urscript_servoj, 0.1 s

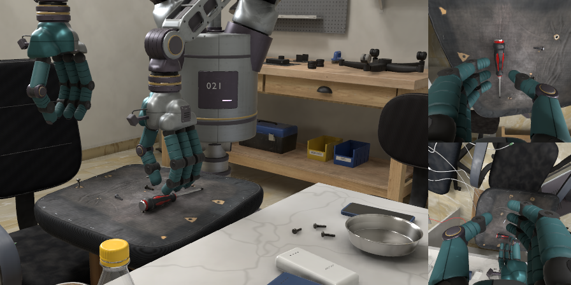R joints 45 45 35 90 -54 56 -137, 692 -474 199, 0 0 -100, -87 49 0, 39, tips 0 -35 231, 37 32 234, 0 32 234, -37 32 234. L joints -16 84 14 56 137 -54 -87, 779 -192 34, 2 0 -100, -71 -71 -1, 48, tips 0 39 232, 37 -37 234, 0 -37 235, -37 -37 235. Torso joints 176. Camera 2074 -178 461, -97 8 -25, 8 100 1
servoj([0.7819, 0.7883, 0.6058, 1.5749, -0.9456, 0.9811, -2.3942]) # right
rq_move(206) # right
set_thumb([0.000, -0.035, 0.231]) # right
set_index([0.037, 0.032, 0.234]) # right
set_middle([0.000, 0.032, 0.234]) # right
set_ring([-0.037, 0.032, 0.234]) # right
servoj([-0.2713, 1.4715, 0.2461, 0.9845, 2.3881, -0.9416, -1.5171]) # left
rq_move(195) # left
set_thumb([0.000, 0.039, 0.232]) # left
set_index([0.037, -0.037, 0.234]) # left
set_middle([0.000, -0.037, 0.235]) # left
set_ring([-0.037, -0.037, 0.235]) # left
set_torso([0.176])

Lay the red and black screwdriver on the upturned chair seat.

servoj([0.7819, 0.7870, 0.6056, 1.5766, -0.9463, 0.9799, -2.3928]) # right
rq_move(207) # right
set_middle([0.000, 0.033, 0.234]) # right
servoj([-0.2611, 1.3909, 0.2540, 1.0705, 2.3929, -0.9535, -1.5073]) # left
rq_move(194) # left
set_thumb([0.000, 0.040, 0.232]) # left
set_ring([-0.037, -0.036, 0.235]) # left
